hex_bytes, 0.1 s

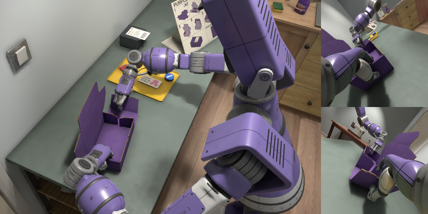R -90 952 822, -13 91 -39, -29 -41 -86, 30, tips 16 16 107, 16 78 108, 6 44 74, -10 40 66. L -129 950 544, 4 98 21, -30 21 -93, 3, tips 18 -38 123, 24 -57 125, 7 -56 123, -10 -44 55. Base. Camera 994, 6 75 66, 100 -8 0

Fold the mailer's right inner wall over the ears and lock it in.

80084D7CD88F7F5801B31800800800800800800800800800800800800800800800800800800FFB800800800800800800800800800800800800800800800
